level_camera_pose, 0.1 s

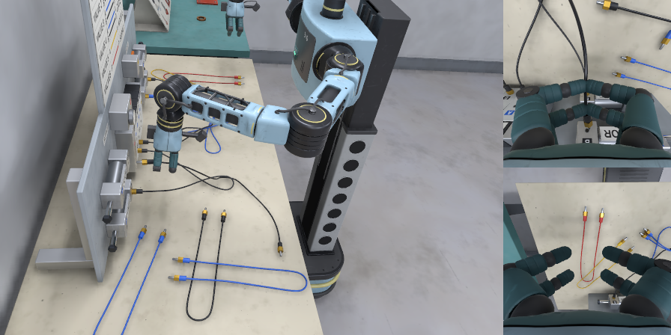R -2 652 1539, 0 100 0, 12 0 -99, 35, tips 19 -26 110, 19 26 110, -19 26 110, -19 -26 110. L -150 703 793, -12 99 -2, 12 0 -99, 0, tips 19 3 108, 19 -6 108, -19 -5 108, -19 5 108. Base. Camera 842, 7 65 76, 99 -11 0
R499663635500600500512500401035t500500500i500500500m500500500r500500500 L463676448488599498512500401000t500500500i500500500m500500500r500500500 B500500500

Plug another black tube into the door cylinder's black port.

R499663635500600500512500401036i500501500r500499500 Lt500487488i500519480m500519480r500481479
